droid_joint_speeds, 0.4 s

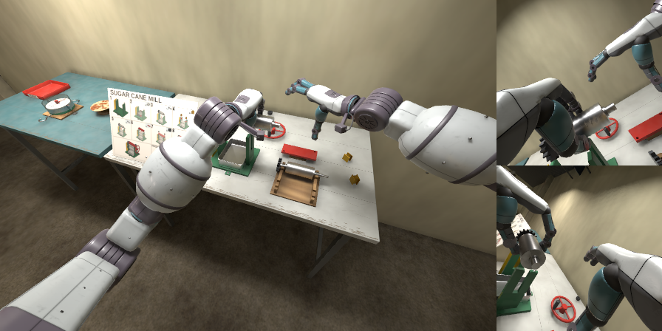R joints 74 61 -61 110 51 -27 26, 780 -189 260, 44 31 -84, 71 46 54, 119, tips 22 -35 139, 30 150 140, 6 151 141. L joints 53 20 -36 118 10 -69 29, 748 -24 267, 50 -18 -85, -80 29 -53, 43, tips 22 -21 153, 30 -84 154, 6 -85 154. Torso joints 511. Base. Head 0 48. Camera 175 0 660, 67 0 -74, 0 -100 0

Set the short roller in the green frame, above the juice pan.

[0.00, 0.00, 0.00, 0.00, 0.00, 0.00, 0.00, 0.00, 0.000, 0.000, 0.000, 0.000, 0.000, 0.000, 0.000, 0.000, 0.000, 0.01, 0.21, 0.14, -0.31, 0.30, 0.39, -0.17, 0.77, 0.000, 0.000, 0.000, 0.000, 0.000, 0.000, 0.000, 0.000, 0.000, 0.001, 0.000, 0.000, 0.000, 0.00, 0.00]
